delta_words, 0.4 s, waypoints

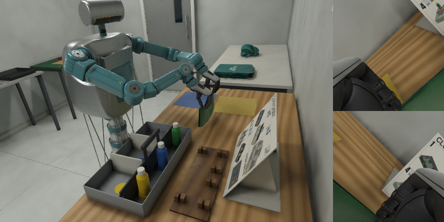R 158 526 1062, 2 100 -1, 92 -2 -39, 0, tips 16 31 124, 21 45 124, 5 44 124. L 234 526 1242, 2 100 -1, -92 2 39, 0, tips 15 -31 124, 20 -43 123, 5 -42 123. Base. Camera 678, -4 45 89, 100 9 0

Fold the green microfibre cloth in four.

R left 4 down 4 away 2t503528488i498483490m500493496 L left 3 down 4 away 3t503472489i498515492m500506496 B500500500
